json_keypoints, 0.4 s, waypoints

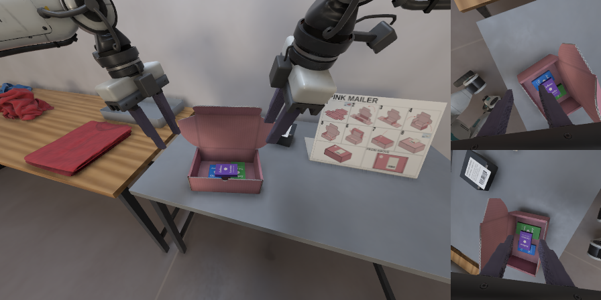R 464 -110 1045, 35 7 -93, -94 6 -35, 50. L 490 154 1002, 7 -21 -98, 88 -44 16, 51. Base. Head 0 40. Camera 155 -1 1237, 77 0 -64, 0 -100 0
{"right": {"points": [421.5, -119.0, 1157.0, 496.6, -112.5, 1057.2, 431.1, -108.5, 1032.8]}, "left": {"points": [482.1, 178.9, 1119.4, 521.5, 138.7, 1007.7, 459.2, 169.8, 996.8]}, "base": [0.0, 0.0, 0.000], "head": [-0.001, 0.699]}

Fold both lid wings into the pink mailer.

{"right": {"points": [520.1, -177.8, 1143.3, 566.2, -164.9, 1027.8, 496.5, -161.4, 1021.7]}, "left": {"points": [545.5, 182.0, 1140.3, 584.4, 157.3, 1024.0, 515.0, 169.0, 1019.7]}, "base": [-0.1, 0.1, 0.000], "head": [-0.003, 0.699]}
